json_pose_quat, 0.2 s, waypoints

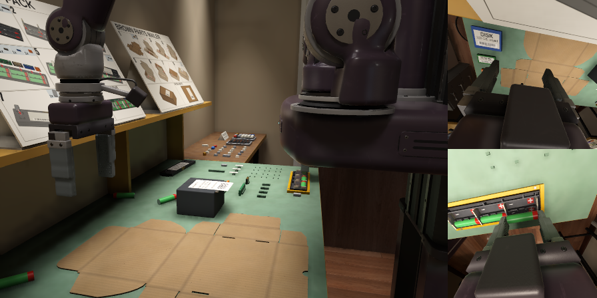R 115 -643 48, 0 -1 -100, 2 -100 1, 64. L 441 205 220, 0 0 -100, 0 -100 0, 94. Base. Camera 95 670 384, 24 -95 -21, -97 -25 1
{"right": {"position": [0.115, -0.643, 0.048], "rotation": [0.005, 1.000, 0.008, 0.001], "gripper": 0.064}, "left": {"position": [0.441, 0.205, 0.220], "rotation": [0.001, -1.000, 0.000, 0.001], "gripper": 0.094}, "base": [0.000, 0.000, 0.000]}

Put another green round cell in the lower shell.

{"right": {"position": [0.115, -0.643, 0.037], "rotation": [0.004, 1.000, 0.010, 0.001], "gripper": 0.054}, "left": {"position": [0.441, 0.206, 0.220], "rotation": [0.000, -1.000, 0.000, 0.000]}}
